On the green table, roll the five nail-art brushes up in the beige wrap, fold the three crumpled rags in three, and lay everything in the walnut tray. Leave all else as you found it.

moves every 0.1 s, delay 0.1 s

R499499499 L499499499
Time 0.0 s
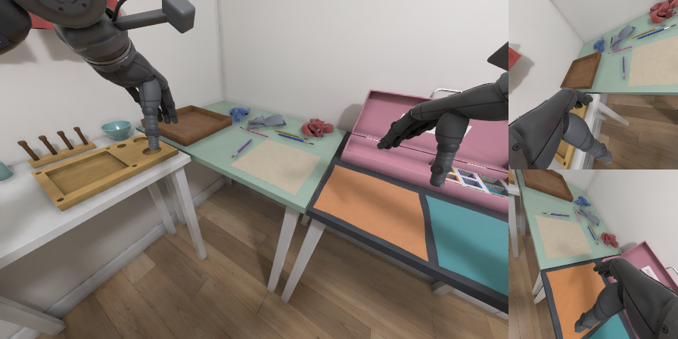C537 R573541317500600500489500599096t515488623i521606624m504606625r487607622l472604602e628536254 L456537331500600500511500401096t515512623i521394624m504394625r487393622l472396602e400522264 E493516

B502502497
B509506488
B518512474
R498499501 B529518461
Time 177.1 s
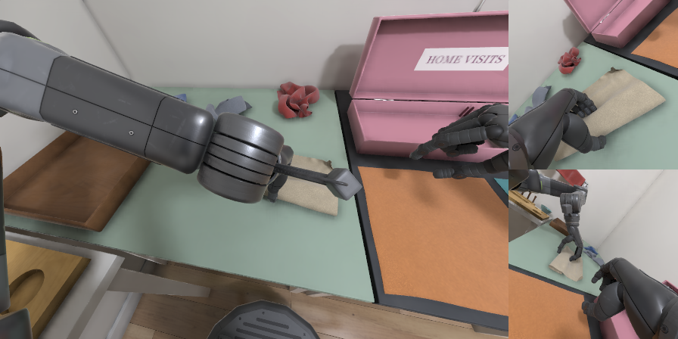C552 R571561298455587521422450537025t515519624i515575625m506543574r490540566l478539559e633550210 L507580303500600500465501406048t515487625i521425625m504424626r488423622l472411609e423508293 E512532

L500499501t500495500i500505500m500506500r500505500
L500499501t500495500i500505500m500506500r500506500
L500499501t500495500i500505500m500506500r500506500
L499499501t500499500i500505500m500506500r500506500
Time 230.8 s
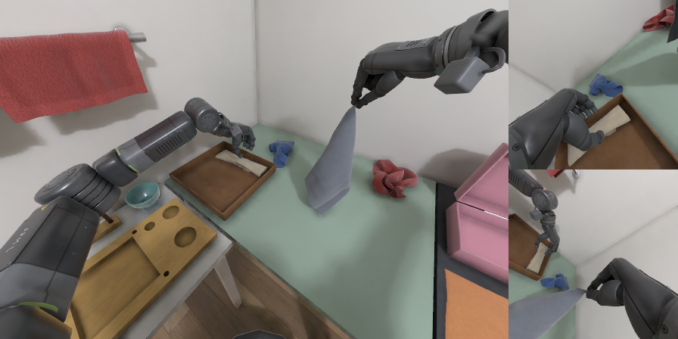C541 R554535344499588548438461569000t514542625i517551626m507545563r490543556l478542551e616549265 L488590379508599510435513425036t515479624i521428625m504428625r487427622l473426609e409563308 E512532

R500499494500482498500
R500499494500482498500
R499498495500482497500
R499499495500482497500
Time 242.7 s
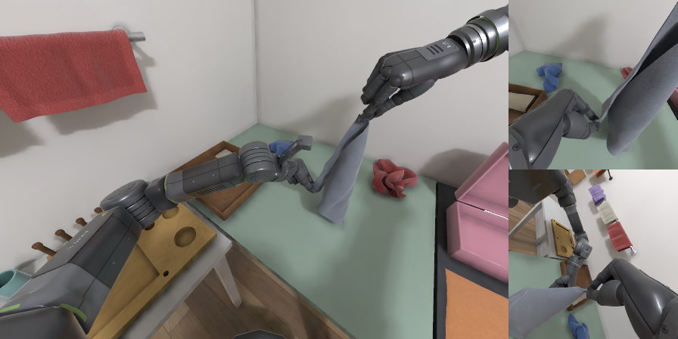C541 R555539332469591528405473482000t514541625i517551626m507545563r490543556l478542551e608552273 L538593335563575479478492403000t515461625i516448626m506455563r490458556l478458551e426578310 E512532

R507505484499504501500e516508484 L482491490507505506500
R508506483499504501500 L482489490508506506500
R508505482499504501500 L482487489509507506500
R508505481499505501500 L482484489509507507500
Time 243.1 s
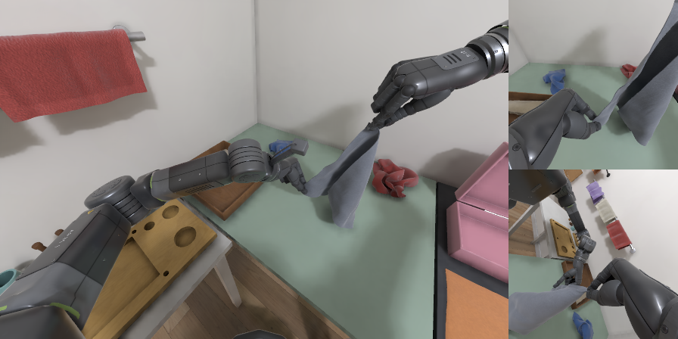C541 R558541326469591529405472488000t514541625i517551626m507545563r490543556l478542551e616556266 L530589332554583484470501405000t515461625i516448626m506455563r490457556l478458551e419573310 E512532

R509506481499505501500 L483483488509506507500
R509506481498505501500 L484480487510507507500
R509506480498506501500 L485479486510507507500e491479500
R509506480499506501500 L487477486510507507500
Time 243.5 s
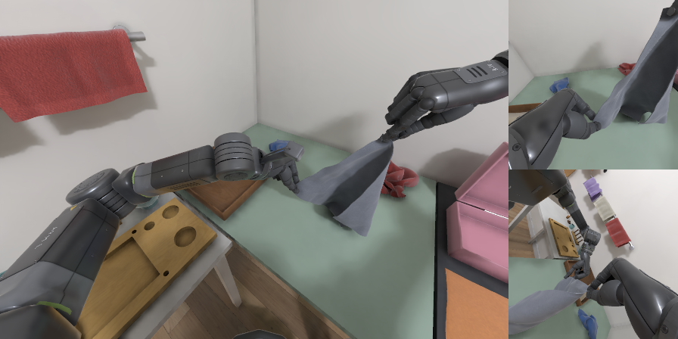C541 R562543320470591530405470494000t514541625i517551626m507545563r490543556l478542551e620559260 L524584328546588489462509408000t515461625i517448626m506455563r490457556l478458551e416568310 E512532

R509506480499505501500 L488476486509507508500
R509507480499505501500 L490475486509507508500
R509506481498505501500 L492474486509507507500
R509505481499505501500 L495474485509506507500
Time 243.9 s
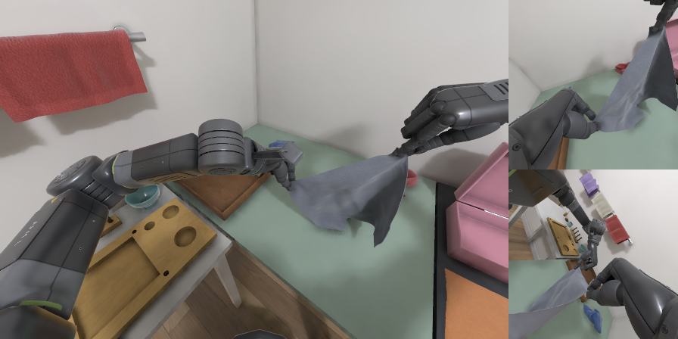C541 R566547312471591530405469502000t514541625i517551626m507545563r490543556l478542551e626562250 L519575323536593497452516413000t515461625i517448626m506455563r490457556l478458551e414560310 E512532

R508505482499505502500 L496474484509506507500
R507505483499505501500 L498474485509506506500
R507505484498504501500 L499475486508506506500
R507504485499504501500 L501477487507505505500
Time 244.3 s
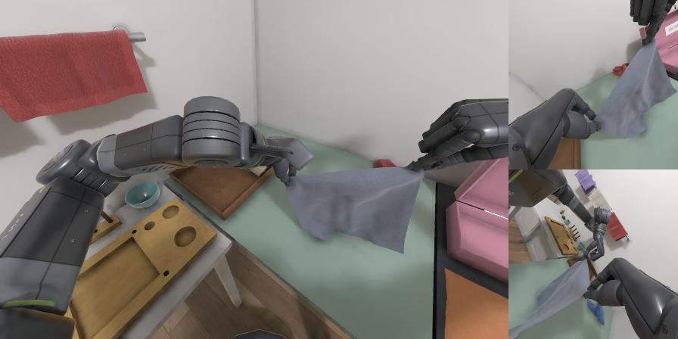C541 R569549306472591531406467509000t514541625i517551626m507545563r490543556l478542551e630564240 L517566318527596507444522420000t515461625i517448626m506455563r490457556l478458551e416551312 E512532

R506504486499504501500 L501479488507505505500e509477500
R505503487 L502480488506505505500
R504503489499503500500 L502482489506504504500
R504503491 L502485491504503503500
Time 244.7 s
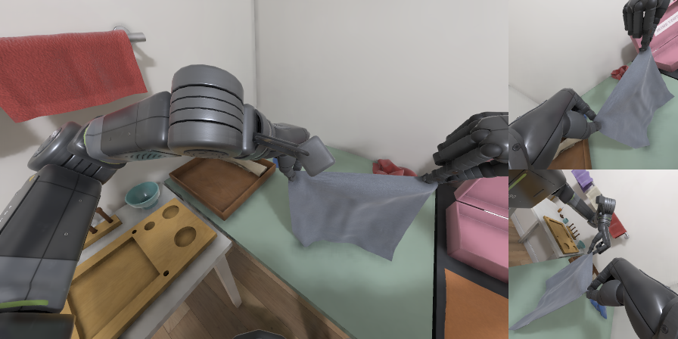C541 R572551300472591531407466514000t514541625i517551626m507545563r490543556l478542551e632564232 L518557314521597514437525427000t515461625i516448626m506455563r490457556l478458551e420542312 E512532

R503502492499502500500 L502487492504502503500
R501500494500501500500 L501491495
R500499497500501500500
hold
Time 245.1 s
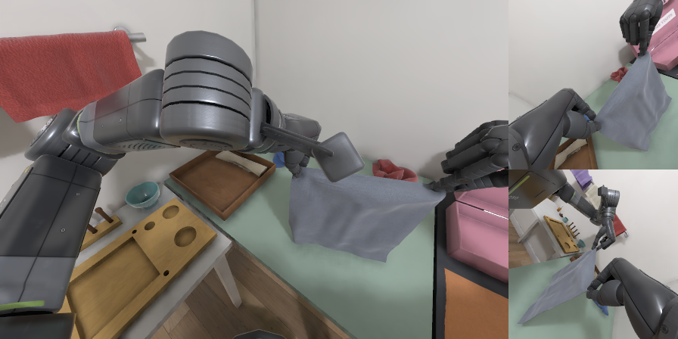C541 R574553298473591531407466517000t514541625i517552626m507545563r490543556l478542551e633564227 L519552311517597519433526430000t515461625i516448626m506455563r490457556l478458551e424537312 E512532

hold
hold
hold
L498499499500501500500
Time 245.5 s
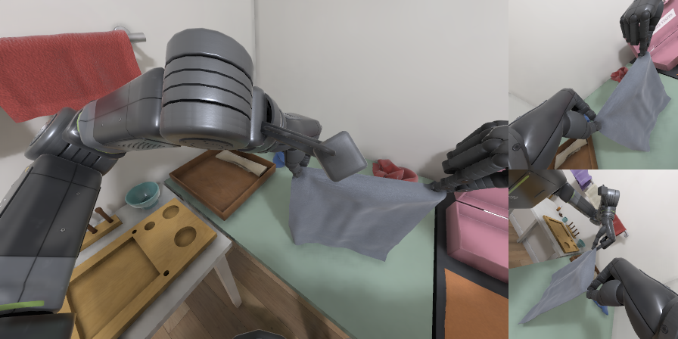C541 R574552298473591531408466517000t514541625i517552626m507545563r490543556l478542551e634564226 L519552311518597519433526430000t515461625i516448626m506455563r490457556l478458551e424537312 E512532

hold
hold
hold
hold
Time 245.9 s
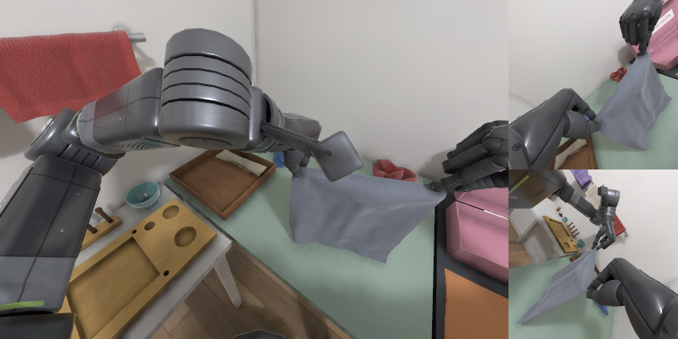C541 R574552298473591531408466517000t514541625i517552626m507545563r490543556l478542551e634564226 L519553311518597518433525430000t515461625i516448626m506455563r490457556l478458551e423538312 E512532

hold
hold
hold
hold
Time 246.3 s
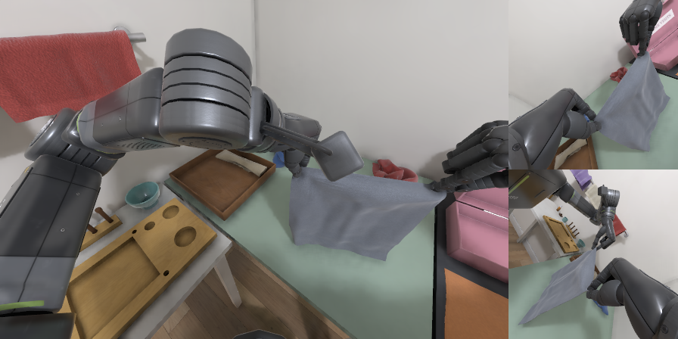C541 R574552298473591531408466517000t514541625i517552626m507545563r490543556l478542551e634564226 L519553311518597518433525430000t515461625i516448626m506455563r490457556l478458551e423538312 E512532

hold
hold
hold
hold
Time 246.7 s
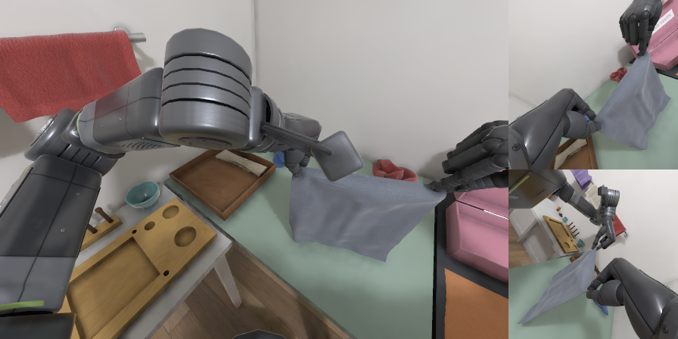C541 R574552298473591531408466517000t514541625i517552626m507545563r490543556l478542551e634564226 L519553311518597518433525430000t515461625i516448626m506455563r490457556l478458551e423538312 E512532

hold
hold
hold
hold
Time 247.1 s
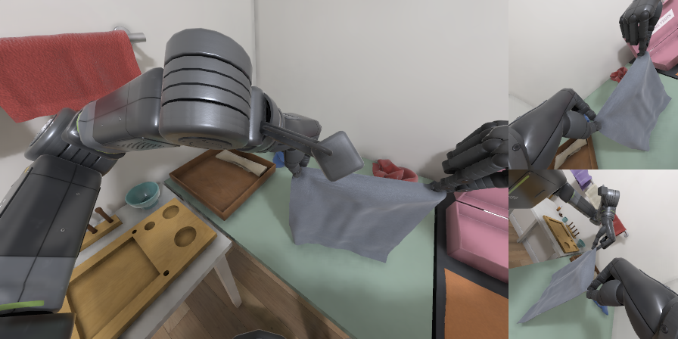C541 R574552298473591531408466517000t514541625i517552626m507545563r490543556l478542551e634564226 L519552311518597518433525430000t515461625i516448626m506455563r490457556l478458551e423538312 E512532

hold
hold
R494499500500501500500 L494499500
R489500501500502500500 L489500501499500501500
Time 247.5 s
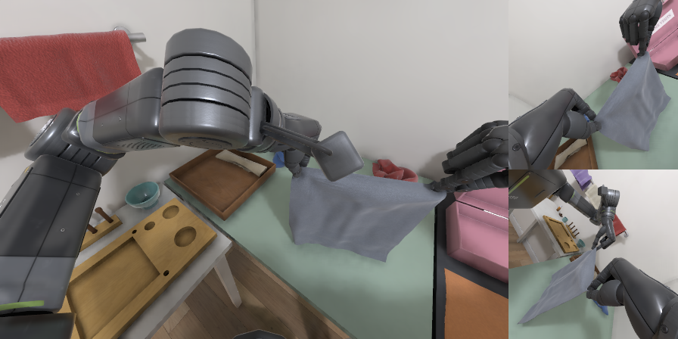C541 R574552298473591531408466518000t514541625i517552626m507545563r490543556l478542551e634564226 L519553311518597518433525430000t515461625i516448626m506455563r490457556l478458551e423538312 E512532

R484502503499503499500 L485501504498500502500
R484503507499503499500 L484503508498500502500
R488507512499503499500e498501509 L488508513498500501500
R493512516500503499500 L493512517498500501500
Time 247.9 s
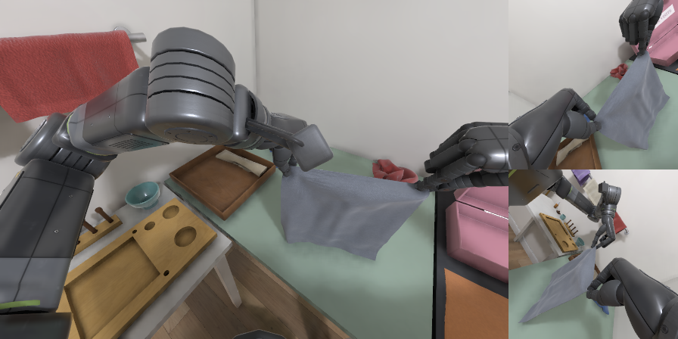C541 R569554300474591531408467521000t514541625i517552626m507545563r490543556l478542551e633564229 L514554313515597516432522430000t515461625i516448626m506455563r490457556l478458551e419539311 E512532

R500517520500503499500 L500517520498500502500
R505521522499503500500 L505520523498500502500
R509524524499503500500 L508524524498500502500
R509526525499504499500 L509526526
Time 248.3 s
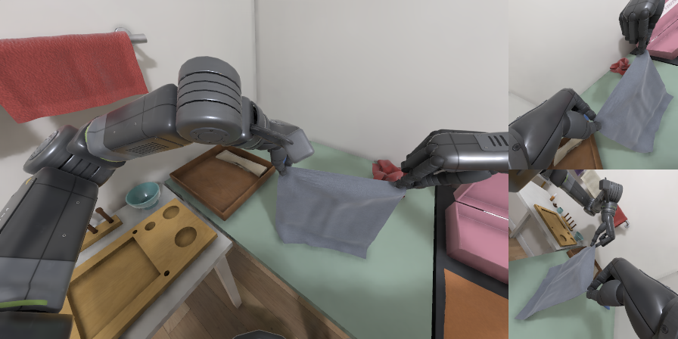C541 R570563309476592531409468526000t514542625i517552626m507545563r490543556l478542551e632567233 L515563323513598513432518429000t516461625i516448626m506455563r490457556l478458551e418546312 E512532

R509528526 L510529526499500501500
R510530527500503499500 L510530527499500502500
R510532528500503499500 L510533528498500502500
R510532528500504499500 L510533529e508516503
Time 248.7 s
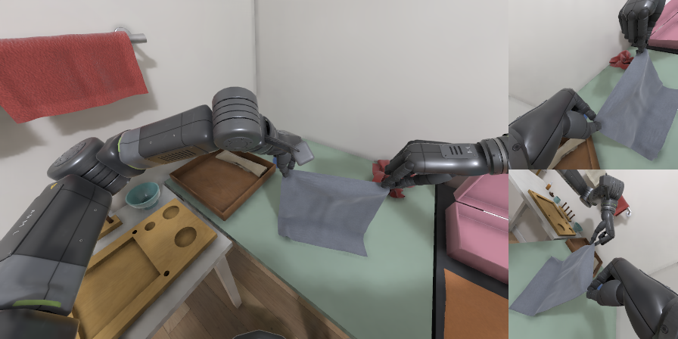C541 R574575320478592531410469529000t514542625i517552626m507545563r490543556l478542551e630572237 L519575334510599511431514429000t516461625i516448626m506455563r490457556l478458551e421553313 E512532

R510533528499504499500e494511511 L510534529499500501500
R511533528 L511533530499500501500
R511532528500503498500 L511532529499500502500
R510533528500503498500 L511533529499500502500
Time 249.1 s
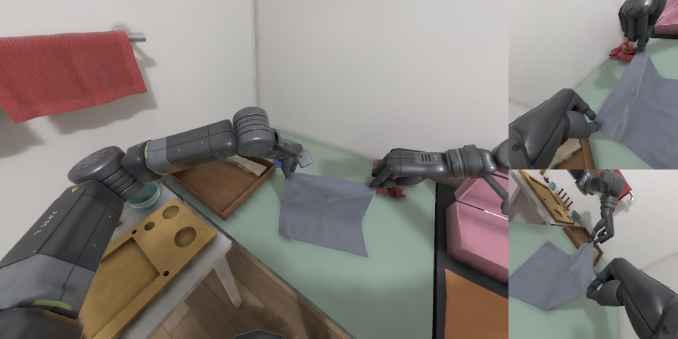C541 R578588331480593531411470533000t514542625i517552626m507545563r490543556l478542551e627577241 L523588345508599508431511428000t516461625i516448626m506455563r490457556l478458551e426559314 E512532

R510532529500504499500 L510533530499500501500
R510531529500503499500 L510532530498500501500
R510530528499503499500 L510530529
R510527527499503499500 L511527528499500501500
